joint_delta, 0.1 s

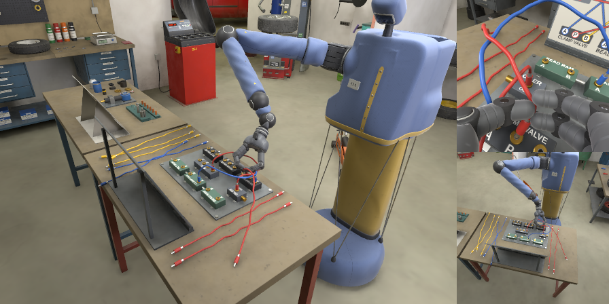R joints 105 44 -129 127 -15 -49 -155, 787 -102 89, 76 31 -57, 43 -90 8, 0, tips 0 -9 158, 15 8 160, -15 8 159. Torso joints 691. Base. Camera 1508 724 830, -53 -68 -51, -79 61 1

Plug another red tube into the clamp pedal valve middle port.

R498500503520489480511500t500518487i500482490m500486491 B500500500
